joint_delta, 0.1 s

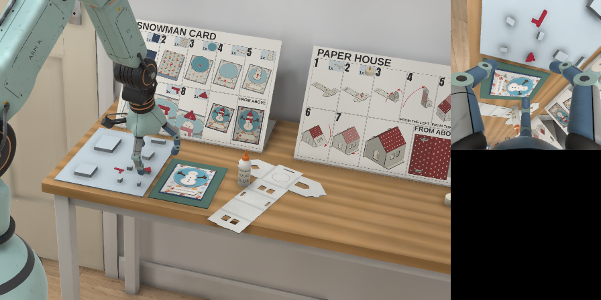R joints -3 31 112 -2 12 -7, 494 28 76, 26 1 -97, 95 20 26, 93, tips 0 -60 147, 45 26 147, -45 26 147. Torso joints 244. Base. Camera -719 -980 1014, 72 47 -50, 57 -82 5

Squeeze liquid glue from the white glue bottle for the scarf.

R522495531478422342481t500509500i490494500m510494500 B500500500
